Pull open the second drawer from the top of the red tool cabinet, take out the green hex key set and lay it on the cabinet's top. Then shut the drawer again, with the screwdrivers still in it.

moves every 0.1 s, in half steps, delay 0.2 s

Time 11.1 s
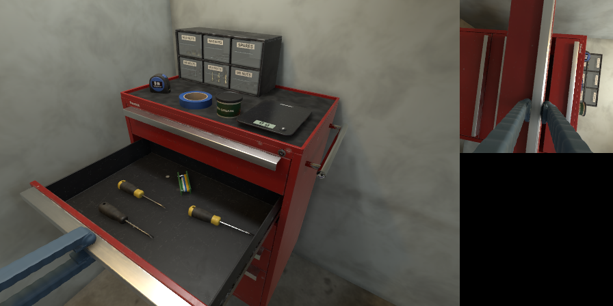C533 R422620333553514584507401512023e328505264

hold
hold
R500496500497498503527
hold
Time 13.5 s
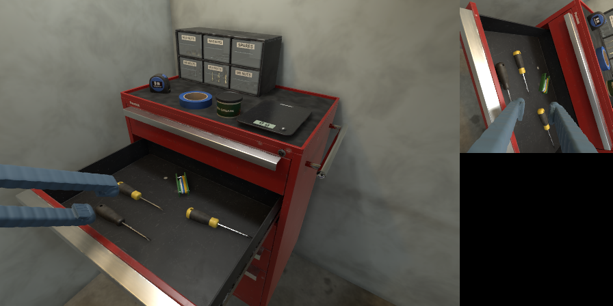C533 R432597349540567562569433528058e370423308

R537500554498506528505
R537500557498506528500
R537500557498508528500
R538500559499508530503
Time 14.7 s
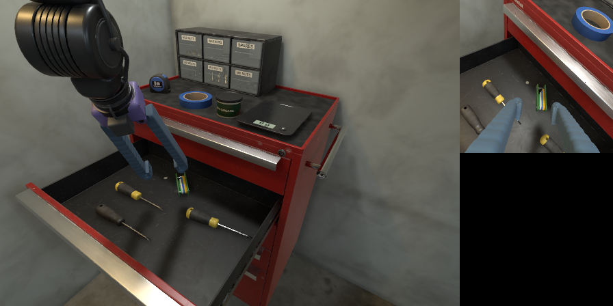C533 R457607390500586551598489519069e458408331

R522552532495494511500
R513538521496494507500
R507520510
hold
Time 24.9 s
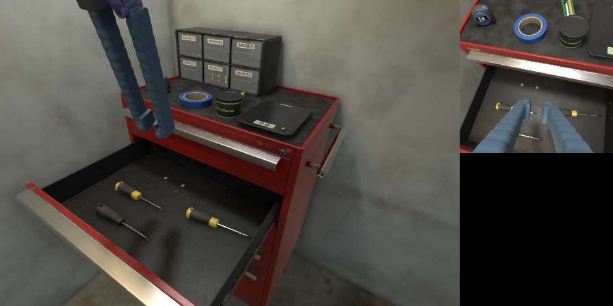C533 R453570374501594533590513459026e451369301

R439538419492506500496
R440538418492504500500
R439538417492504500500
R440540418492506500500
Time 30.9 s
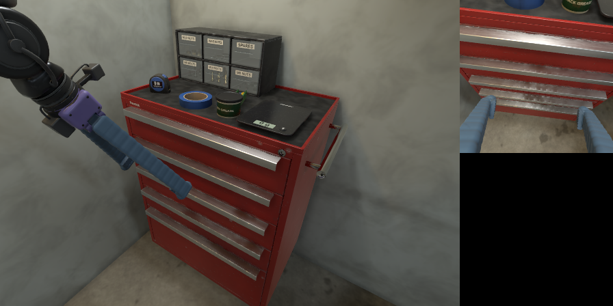C533 R451608380526586543585500448190e425408328

hold
hold
hold
hold
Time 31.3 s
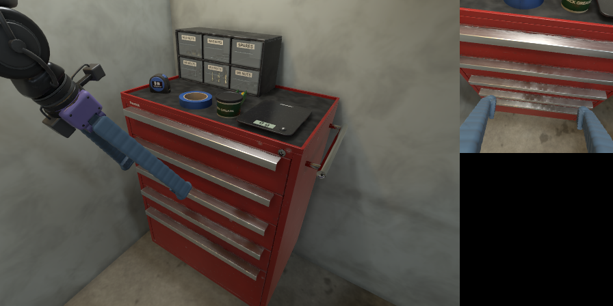C533 R451608380526587543585500448190e425408328

hold
hold
hold
hold
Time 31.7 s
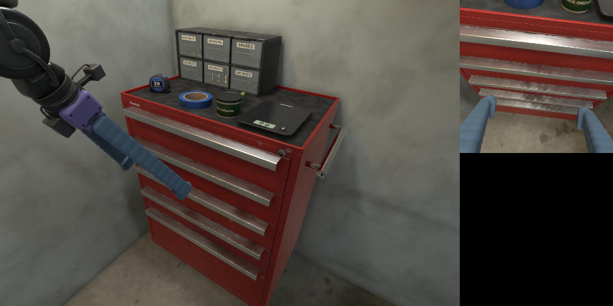C533 R451608380526587543585500448190e425408328

hold
hold
hold
hold
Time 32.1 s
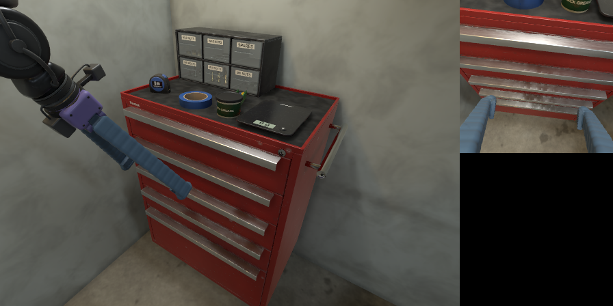C533 R451608380526587543585500448190e425408328

done
